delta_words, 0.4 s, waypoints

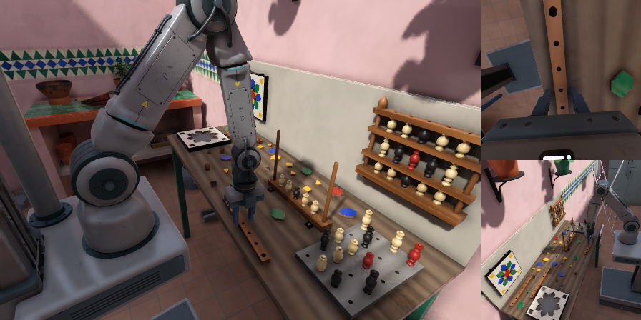R 12 529 586, -2 100 -1, 91 2 40, 40. Base. Camera 564, 0 48 88, 100 -1 0

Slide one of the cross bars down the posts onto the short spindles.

R down 20 away 1 tipaway 0 B500500500
